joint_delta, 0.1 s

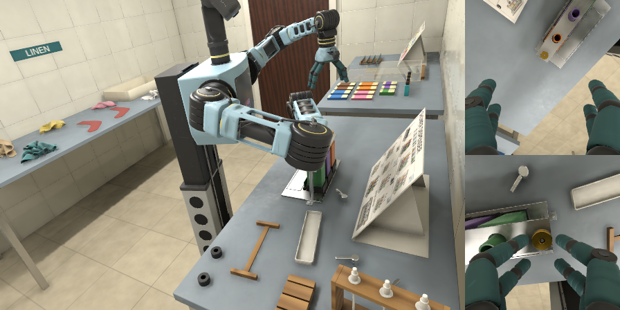R joints 75 23 -93 124 -107 91 34, 295 -12 151, 0 0 -100, -39 -92 0, 33, tips 19 -25 131, 19 24 131, -19 24 131, -19 -24 131. L joints 121 72 -100 122 -72 102 -108, 378 279 347, 0 0 -100, -93 -36 0, 112, tips 19 66 131, 19 -67 131, -19 -66 131, -19 66 131. Torso joints 759. Base. Camera 365 -917 686, -30 84 -46, 95 25 -17

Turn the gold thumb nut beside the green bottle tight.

R530522474518515474156500t500500500i500500500m500501500r500499500 L500500500500500500500499t500500500i500500500m500500500r500499500
